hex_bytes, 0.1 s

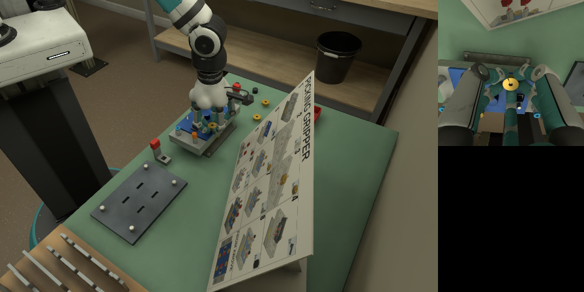R -27 551 593, 0 100 0, -99 0 -15, 23, tips 0 -20 146, 18 -6 146, 11 15 147, -11 16 147, -19 -6 146. Base. Camera 636, -1 73 68, 100 2 0

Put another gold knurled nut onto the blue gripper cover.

7FE8037F87EF7F75B4D3680080080080F8027FF800800800800800800800800800800800800
